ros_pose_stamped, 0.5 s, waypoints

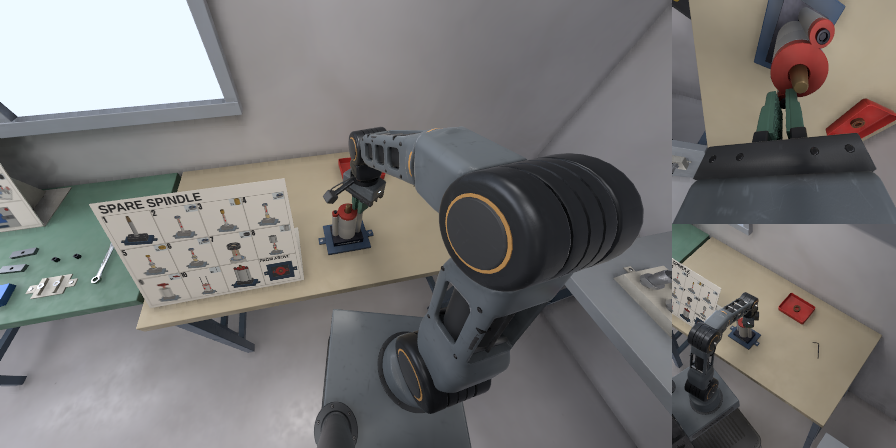R 424 141 157, -1 0 -100, 64 77 -1, 9. Base. Head 5 54. Camera 13 173 633, 58 5 -81, 9 -100 0
pose: {position: {x: 0.4245, y: 0.1409, z: 0.1575}, orientation: {x: -0.339, y: -0.941, z: 0.002, w: 0.004}}
gripper: {position: 0.0088}
base: {forward: 0.0000, left: 0.0000, turn_left: 0.000}
head: {pan: 0.090, tilt: 0.946}

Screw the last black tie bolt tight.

pose: {position: {x: 0.4246, y: 0.1414, z: 0.1585}, orientation: {x: -0.786, y: -0.619, z: 0.003, w: -0.001}}
gripper: {position: 0.0000}
base: {forward: 0.0001, left: 0.0000, turn_left: 0.000}
